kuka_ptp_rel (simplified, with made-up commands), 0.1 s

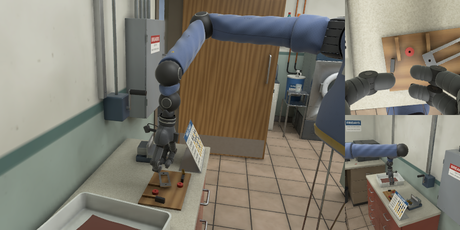R joints 96 40 -116 114 -67 -10 -85, 692 -206 136, 9 0 -100, -39 -92 -4, 19, tips 0 -22 158, 15 20 160, -15 20 160. Torso joints 901. Camera 676 745 650, -2 -95 -30, -100 1 3

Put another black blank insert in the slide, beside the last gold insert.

PTP_REL {A1 -1.46, A2 -1.33, A3 -0.12, A4 -1.83, A5 0.25, A6 0.46, A7 -0.24}
GRIP(19.2)
